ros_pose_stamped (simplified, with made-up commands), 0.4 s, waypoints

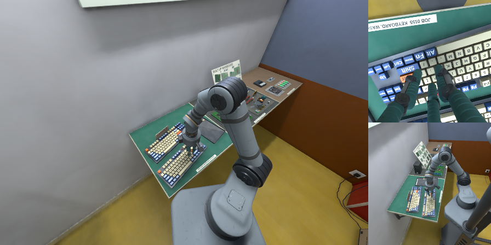R 404 70 73, -1 0 -100, -92 40 1, 28. Base. Camera 18 159 791, 66 -9 -74, -13 -99 0
pose: {position: {x: 0.4045, y: 0.0698, z: 0.0728}, orientation: {x: 0.547, y: -0.837, z: -0.003, w: 0.002}}
gripper: {position: 0.0280}
base: {forward: 0.0000, left: 0.0000, turn_left: 0.000}

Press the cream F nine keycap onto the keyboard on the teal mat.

pose: {position: {x: 0.5445, y: -0.0050, z: 0.0728}, orientation: {x: 0.475, y: -0.880, z: 0.002, w: 0.002}}
base: {forward: -0.0001, left: -0.0001, turn_left: 0.000}
